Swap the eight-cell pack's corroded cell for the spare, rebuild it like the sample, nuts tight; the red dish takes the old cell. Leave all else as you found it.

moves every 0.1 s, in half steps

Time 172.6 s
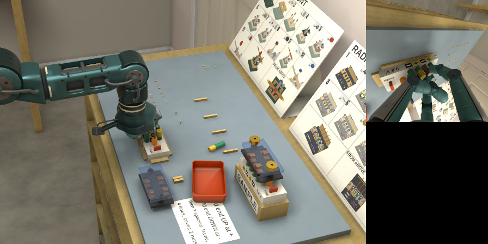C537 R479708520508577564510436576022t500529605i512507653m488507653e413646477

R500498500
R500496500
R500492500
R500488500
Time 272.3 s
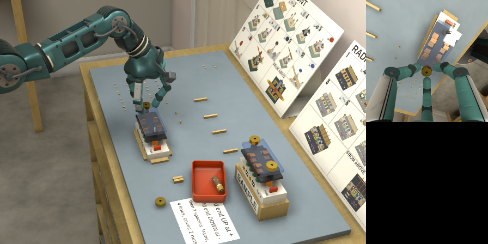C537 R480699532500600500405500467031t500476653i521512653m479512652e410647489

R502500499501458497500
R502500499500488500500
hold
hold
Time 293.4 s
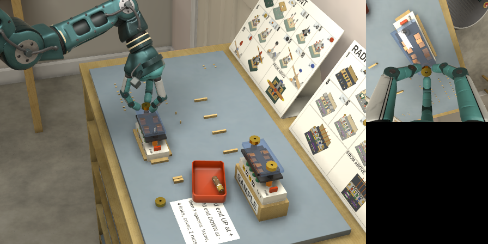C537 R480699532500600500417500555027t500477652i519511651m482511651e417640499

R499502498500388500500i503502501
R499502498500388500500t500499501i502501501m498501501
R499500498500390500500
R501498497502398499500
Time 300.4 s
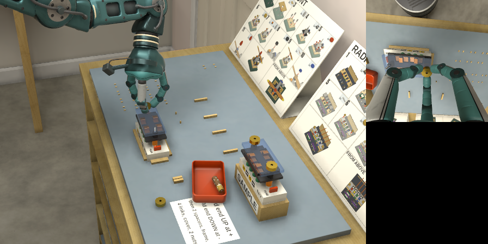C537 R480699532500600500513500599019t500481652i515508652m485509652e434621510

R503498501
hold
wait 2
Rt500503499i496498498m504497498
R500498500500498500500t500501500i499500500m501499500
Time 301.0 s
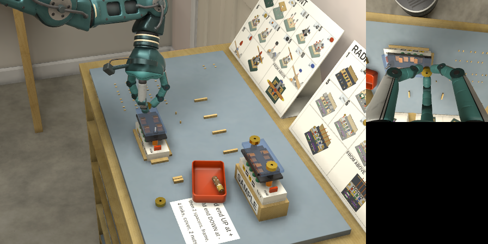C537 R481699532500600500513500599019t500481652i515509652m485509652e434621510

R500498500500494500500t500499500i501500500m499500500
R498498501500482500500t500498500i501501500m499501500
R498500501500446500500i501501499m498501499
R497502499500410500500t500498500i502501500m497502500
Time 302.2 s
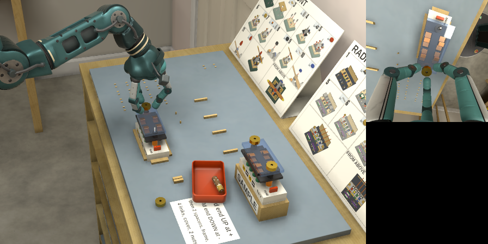C537 R480699532499600500401499486031t500477652i521512652m479512652e411647490

R502500499501434497500
R502500499502474499500
hold
hold
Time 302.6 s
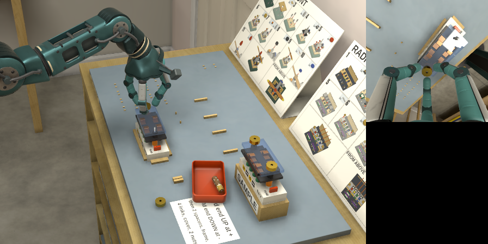C537 R480699532500600500410500457031t500476652i521512652m479512652e410648487

hold
hold
R499502498
R497502499
hold
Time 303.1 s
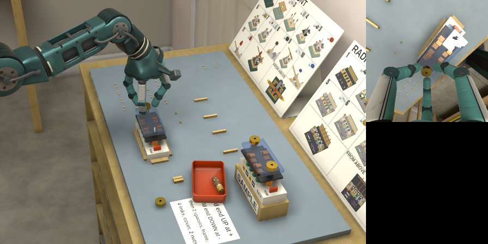C537 R480699532500600500409500458031t500476652i521512652m479512652e410648487

hold
Rt500501500i499499500m501500500
R500500500500502500500t500507500i494497500m505497500
R500500500500506500500t500508500i493496500m507496500
R500500500500516500500t500503499i496498499m504498499
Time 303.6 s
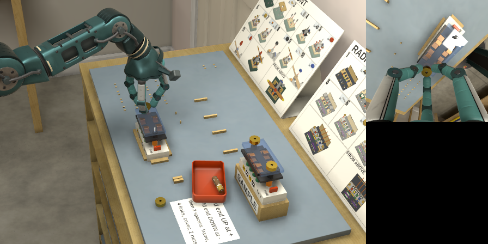C537 R480699532500600500408500461021t500481653i516509652m484509652e410648487

R500500500498554501500t500505497i493496496m507496496
R498500501498590501500t500509495i489494493m510494494
R501498502500608500500t500508496i492495496m508495496
R503498501500612500500t500509496i492495496m508495496
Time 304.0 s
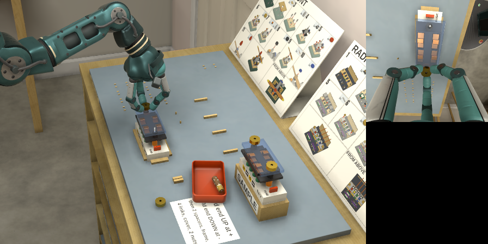C537 R480699532499600500403499525018t500481651i514508651m485508651e412645492

R503498501499614498500
R503498501499612498500
R503498501500612500500m508495496
R502498499500612500500
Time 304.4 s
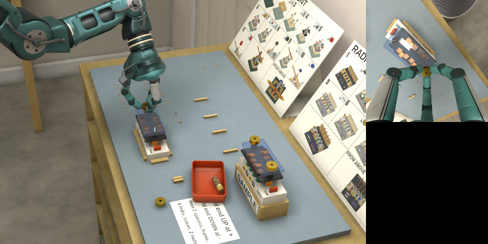C537 R480699532500600500454500589018t500482651i514508651m485508651e421636503

R502496499500612500500
R502496499500604500500
R502496499498566501500
R500498500498524501500
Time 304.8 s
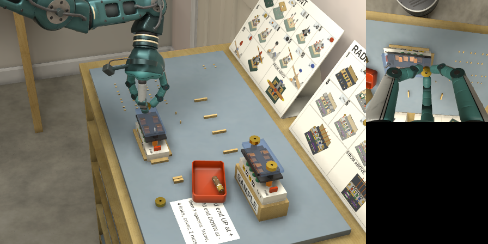C537 R481699532500600499512501599018t500482651i514508651m485508651e433622510

Rt500506497i494496497m506495497
Rt500505498i497497498m503496498
Ri497497498m504496498
Ri497497498m504496498
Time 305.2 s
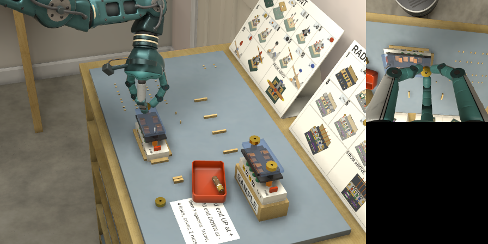C537 R480699532500600499513501599019t500481652i515508651m485509651e434621510

R502498499i496496498m504496498
R502496499i496496498m504496498
Ri496496498m504496498
Ri496496498m503496498
Ri496496497m503496497
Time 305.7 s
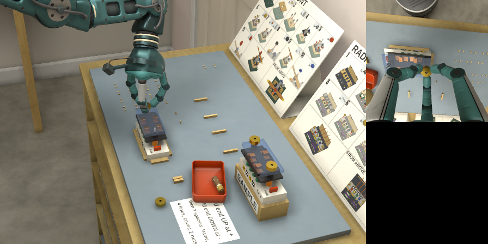C537 R481699532500600499512501599019t500481652i515508651m485509651e434621510

Ri496496497m503495497
Rt500503499i498498499m502498499
Rt500500501i500500501m500500501
R500498500500496500500t500499500i501501500m499500500
R500498500500492500500t500498500i501501500m499501500
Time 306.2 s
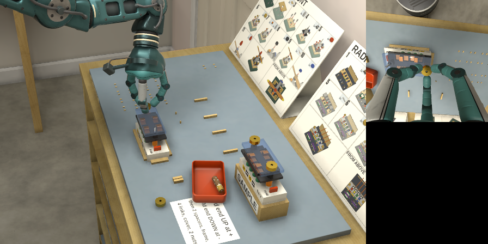C537 R481699532500600499510501599021t500480652i516509652m484509651e434621510

R497500499501468502500t500498499i501501499m498501500
R498502501503426501500t500498499m498501500
R498502501502398499500t500499500i501501500m498501500
R497500499499388498500
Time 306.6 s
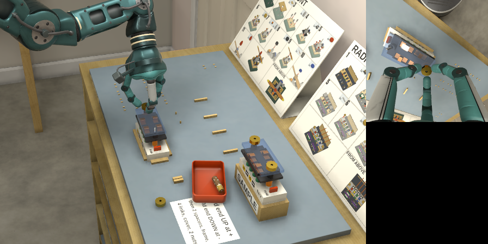C537 R481699532500600501455499589025t500478652i517510651m482510651e425632505

R497500497499388498500t500499500i502501500m498501500
R499500498500388500500t500499500i502501501m498501501
R499500498500388500500t500498500i503501501m498501501
R501500497500388500500t500499501m498501501
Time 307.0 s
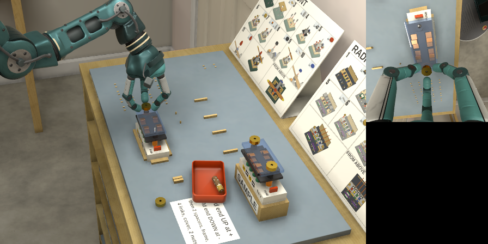C537 R480699532499600500404499527030t500476652i520511652m480511652e414643495

R499502498500390500500
R499500498502392499500
R499500498501412497500
R502500499501454497500
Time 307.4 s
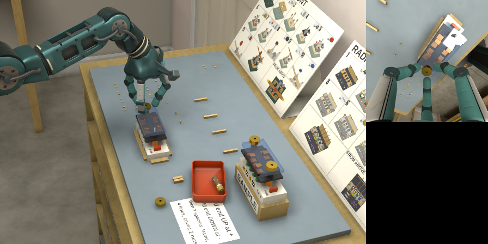C537 R480699532501600500409500459031t500476653i520512652m480512652e410648487

R502500499
hold
hold
hold
hold
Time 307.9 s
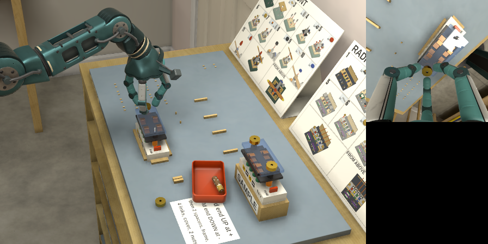C537 R480699532500600500409500458031t500476653i520512652m480512652e410648487

R497502499
hold
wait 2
Rt500506500i496498501m504498501
R500500500500502500500t500511500i492495501m509495501
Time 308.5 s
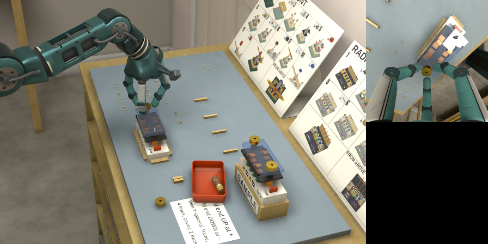C537 R480699532500600500409500458029t500477653i520511652m480512653e410648487

R500502500500506500500t500503499i497498499m503498499
R500504500500516500500t500508496i490494494m510494494
R499504498498552501500t500514492i483490489m517490489
R500502500499588503500t500518490i479488486m521488486
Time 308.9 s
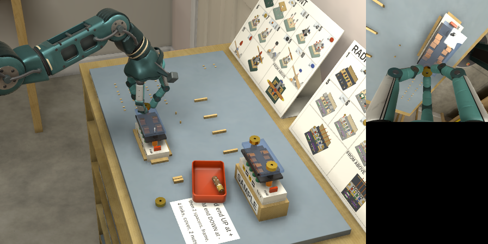C537 R480700532500600500403500475018t500483652i515509651m485508651e410647488

R500500500500604500500
R500500500500610500500t500516492m519489488
R500500500500612500500
R500500500500614500500
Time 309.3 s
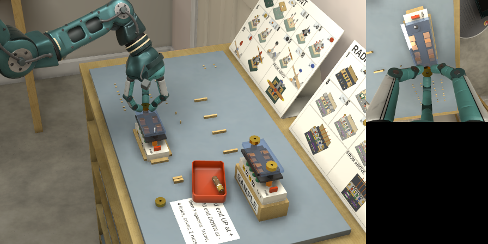C537 R480700532500600500415500552017t500484651i515509651m486508651e415642497

R499500503498614501500
R499500503498612501500
R501500502500610500500
R501500502500604500500
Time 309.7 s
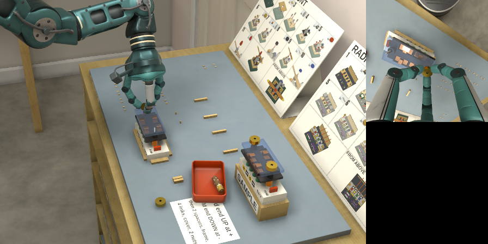C537 R480700532500600500481500598017t500484651i515509651m486508651e428629507

R499500503501572502500
R498500501501530502500
hold
hold
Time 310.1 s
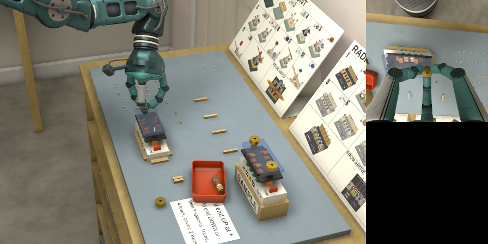C537 R480700532500600500513500599017t500484651i515509651m486508651e434621510

hold
R500498500t500513493i482489489m516491490
R500496500500498500500t500506497i492495496m507496496
R500496500500494500500t500499500i501500500m499500500
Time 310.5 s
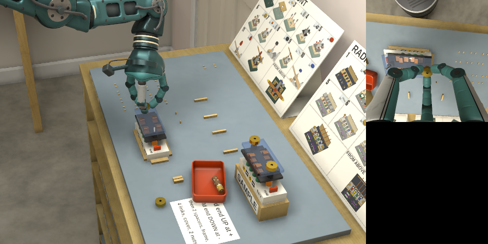C537 R480700532500600500512500599017t500483651i515509651m486508651e434622510

R500496500500484500500t500499500
R500498500502448499500t500499500i501501500m499501500
R498498501502410499500t500498500i501501500m499501500
R497500499500392500500t500498500i502501500m498501500
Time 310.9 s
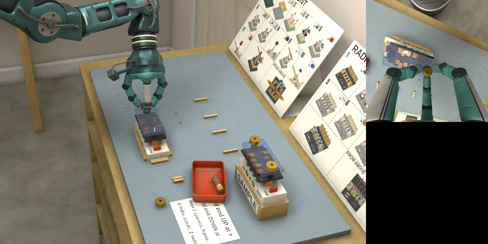C537 R480699532500600500475499597022t500481652i518510652m484509651e427630506

R499500498499388498500t500498499i502501499
R499500498499388498500i501500500
R499500498500388500500t500498500i501501500m497501500
R499500498500388500500t500498501
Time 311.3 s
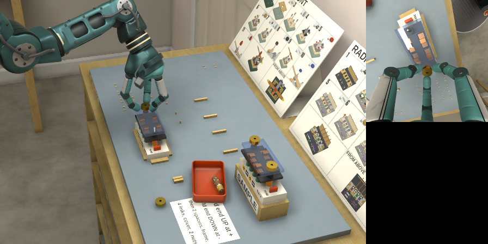C537 R480699532500600500411500547026t500478651i519511652m482510651e415642497

R499500498500388500500i501501501m497501501
R499500498502390499500t500498501m498501501
R501500497502398499500i501501501
R502500499501432497500
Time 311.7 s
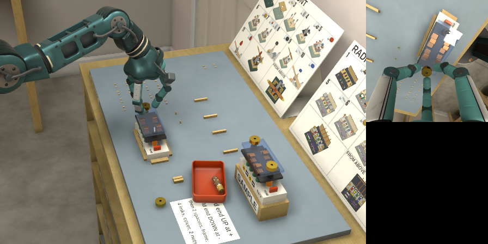C537 R480699531500600500405500468031t500476652i521512652m480512652e410647488

hold
R500500500500496500500
hold
Rt500502500i498499500m501499500
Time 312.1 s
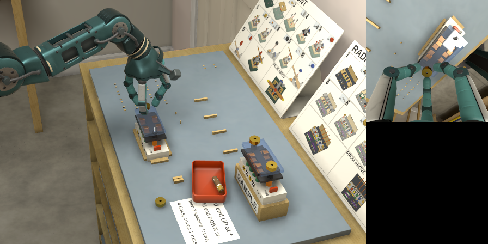C537 R480699532501600500409501458031t500476652i521512653m480512652e410648487

R500500500t500507500i493496500m506497500
R500502500500502500500t500511500i490494499m510495500
R500502500500506500500t500504499i493496497m506497498
R500504500500514500500t500509495i487492492m513492492
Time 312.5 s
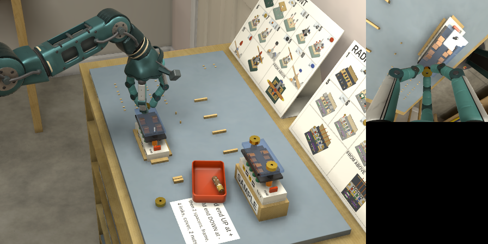C537 R480699532501600500409501459019t500482653i515509653m484509653e410648487

R500504500499540503500t500515491i480489487m520488486
R501502502499570503500t500511494i485491491m516491491
R501500502500586500500t500511495i484491491m517490491
R499500503499590498500m517490490
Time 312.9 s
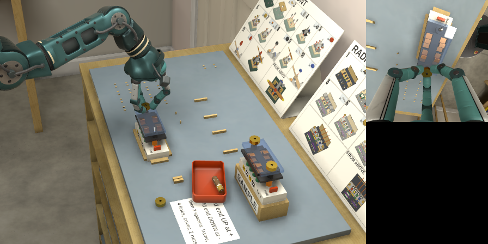C537 R480700531500600500400499502017t500484651i514508651m485509652e411646491

R499500503499590498500t500513493i482490489m519489488
R502500504500586500500t500515492i480489487m521487486
R502500504500556500500t500516492i479488487m522487486
R503500503498522501500
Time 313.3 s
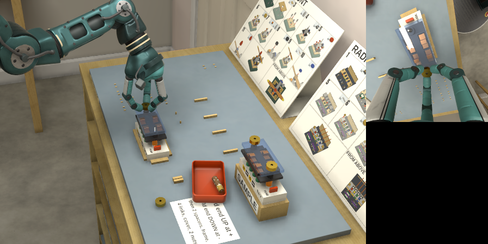C537 R480700532500600500417500556017t500484651i514508651m485509651e416641498

R501500502
hold
Rt500512494i483490490m518489490
R501498502t500505498i493496497m507496497
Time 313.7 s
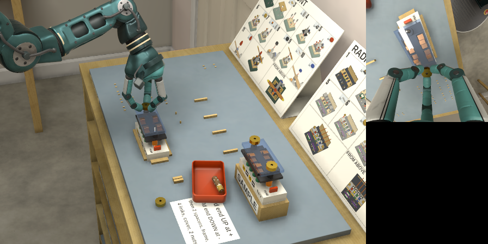C537 R480700532500600499418500557017t500484651i514508651m485509651e416641498

R501496502502498499500t500499500i501500500m499500500
R500498500502494499500
R500498500500488500500t500499499i501501499m499501499
R498500501500460500500t500498499i501501499m498501499
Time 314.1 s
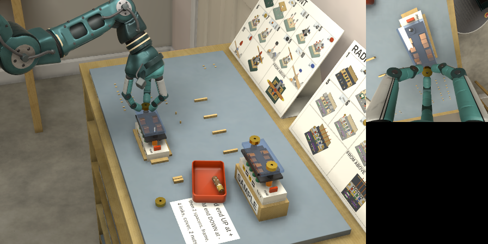C537 R480699532500600500413500550022t500481651i517510652m483510651e416642497

R498500501500430500500t500497500i502501499m497502500
R499500498500414500500t500497500m498501500
R498500496500412500500
R498500496500412500500t500498501i502501501m499501501
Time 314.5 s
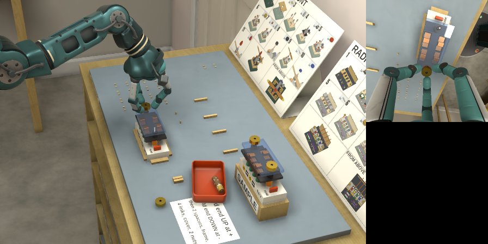C537 R480699532500600500401500489027t500478651i518511651m481511651e411646491

R499500498500416500500i502501501
R502500499500444500500t500498501i502501501m498501501
hold
R500500500502496499500
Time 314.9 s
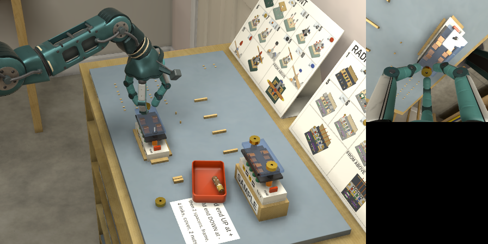C537 R480699532500600500409500457031t500476652i520512652m479512652e410648487

hold
hold
R500500500498502501500t500502500i499499500m501499500
R500502500498504501500t500507500i494496500m506496500
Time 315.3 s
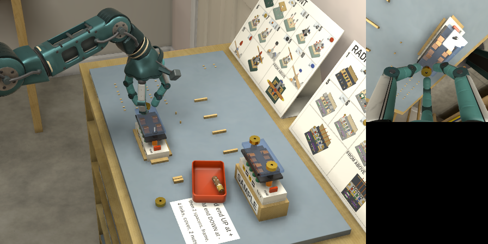C537 R480699532500600500409500458029t500477652i520511652m480512652e410648487

R500502500500506500500t500509500i493496500m508496500
R500504500500514500500t500505498i493496497m507496497
R498504501500544500500t500510494i487493492m513492492
R498502501500572500500t500516491i480489487m521488486
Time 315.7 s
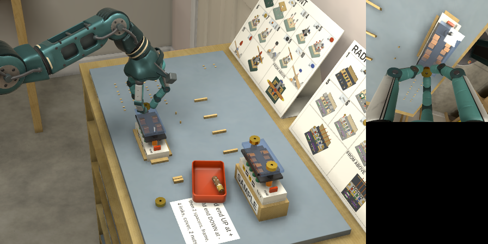C537 R480700531500600500402500480018t500482651i514508651m485509651e410647488

R501500502500586500500t500516491i480489487
R502500504500590500500t500516492i481489488
R501500502498590501500
R503500501498586501500i482489489
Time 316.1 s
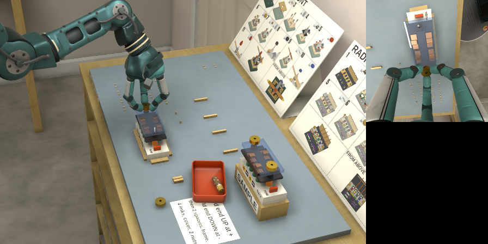C537 R480700532500600500410500543017t500482651i514508651m486508651e414644495

R502500499500554500500m518489488
R499500498500520500500i480488487m517489489
Ri479487486
hold
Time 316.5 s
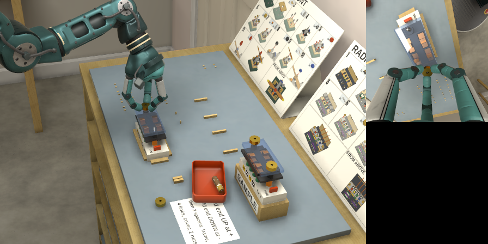C537 R480700532500600500418500557017t500483651i515509651m487508650e416641498

hold
hold
R500500500t500511494i483489490m513492492
R499498498500500500500t500504498i494496497m505497498
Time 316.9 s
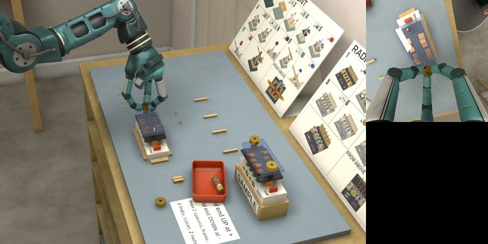C537 R480700532500600500418500557017t500483651i515509651m487508650e416641498

R499496498500494500500t500499500i501500500m499500500
R499498498500486500500t500499500
R499500498500458500500t500498500i501501500m499501500
R499500498500428500500t500498500i502501500m499501500
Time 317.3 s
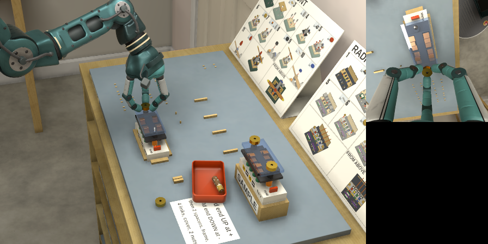C537 R480699532500600500407500537022t500481651i517510652m484509651e415643496

R499498498502414499500t500498500m499501499
R499498498502410499500
R499498498502410499500
R502500499500418500500t500499500i501501500m498501501
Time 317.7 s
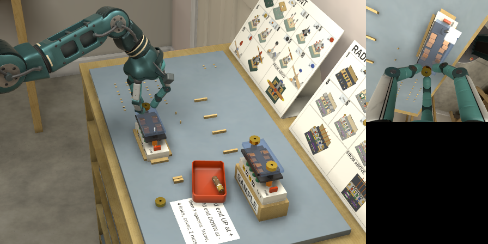C537 R480699531500600500404500472025t500479651i519511652m483510650e410647489

R502500499499448498500
hold
hold
Rt500499500i501501500m499501500
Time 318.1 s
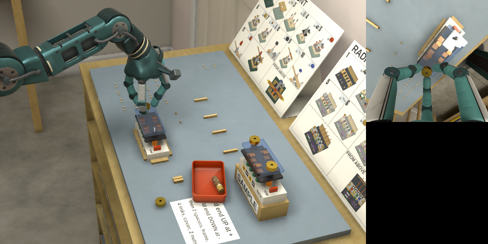C537 R480699531501600500409500458027t500478651i520511652m482511651e410648487

Rt500498501m498501501
Rt500500501i499499501m500500501
Rt500507501i494496501m506497501
R500502500501502502500t500509500i493496500
R501504502501506502500t500505498i493496497m507496497
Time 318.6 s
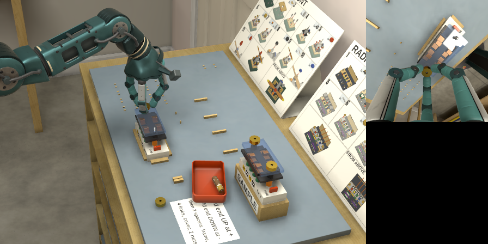C537 R480699532500600500409500459020t500482653i516509653m484509653e410648487

R500504500500514500500t500510494i487493492m514492491
R500504500500544500500t500513492i483490489m519489488
R500502500500572500500t500512494i486492492m516491491
R500500500498586501500t500512494i485491491m516491491
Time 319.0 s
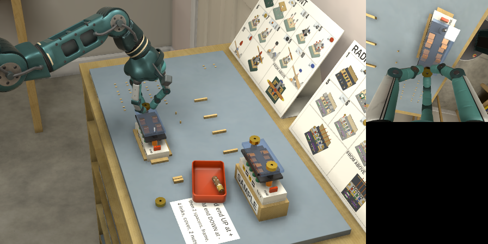C537 R480700532500600500400500495017t500483651i514508651m485509651e410647489

R501500502498590501500t500514493i483490489m518489489
R502500504500590500500t500515492i481489488m521488487
R502500504499584498500t500516492m522487486
R503500501499554498500
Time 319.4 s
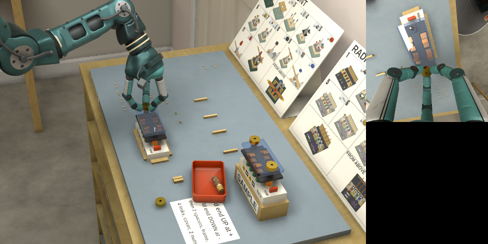C537 R480700532500600500416500554016t500482651i514508651m486508651e415642497

R502500499500522500500m520488487
hold
hold
Rt500514494i486491492m515491491
